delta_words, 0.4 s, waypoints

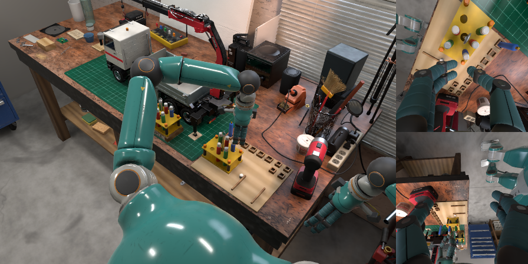R 341 745 478, -25 94 22, -67 0 -74, 110, tips 0 -64 146, 12 63 147, -12 63 147. L 147 776 793, -2 100 2, 20 -2 98, 18, tips 0 18 145, 12 -17 146, -12 -17 146. Base. Camera 1735, 0 69 73, 100 0 0

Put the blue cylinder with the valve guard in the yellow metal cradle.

R right 0 open 1t500500500i500500500m500500500 L right 7 down 15 near 53 tipnear 1 cw 31 open 1t500500500i500500500m500500500 B500500500
